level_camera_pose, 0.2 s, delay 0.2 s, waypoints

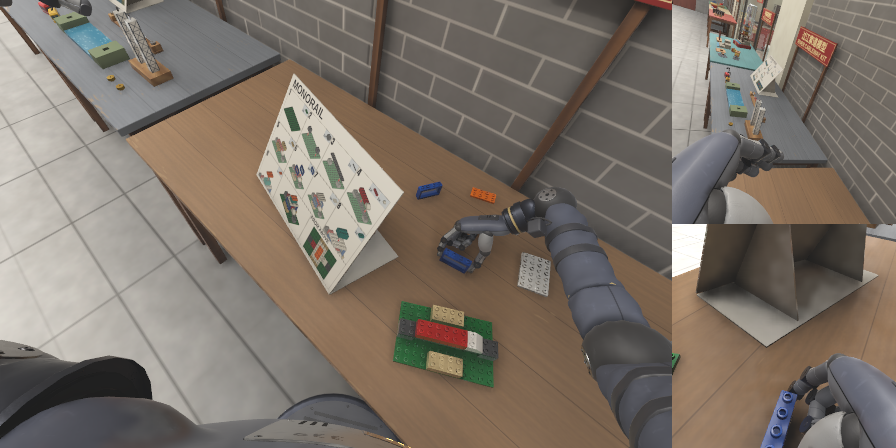R 279 657 354, -28 87 -41, -83 0 56, 38, tips 15 11 124, 15 83 126, 6 43 71, -10 41 64, -21 40 58. L -278 120 370, 54 56 63, 72 8 -69, 96, tips 15 12 123, 21 -106 124, 4 -106 125, -13 -107 122, -28 -104 102. Base. Head 13 55. Camera 680, 0 82 57, 100 0 0
R570664339472587459417500556038t500500500i500500500m500500500r500500500l500500500 L430530342554556563572508431096t500500500i500500500m500500500r500500500l500500500 B500500500 E500500

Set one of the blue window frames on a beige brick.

R570664339472587459417500556018t503541489i504460488m500500496r500500496l501501497
